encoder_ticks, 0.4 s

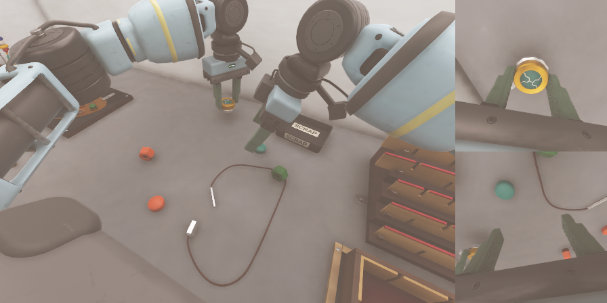R joints 126 0 -73 73 95 -85 -29, 529 128 888, -6 38 -92, -98 -21 -2, 80. L joints 132 34 -86 69 92 -98 -86, 648 259 859, 1 -1 -100, -85 52 -1, 44. Torso joints 253. Base. Head 28 47. Camera 231 37 1153, 60 32 -73, 47 -88 0
3486,2051,1212,2882,3129,1077,1720,80,3550,2433,1072,2834,3094,933,1070,44,253,0,0,2048,2365,2582

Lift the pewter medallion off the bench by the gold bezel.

3553,2029,1170,2948,3069,1043,1452,80,3575,2456,1087,2904,3115,901,970,28,252,0,0,2048,2365,2581
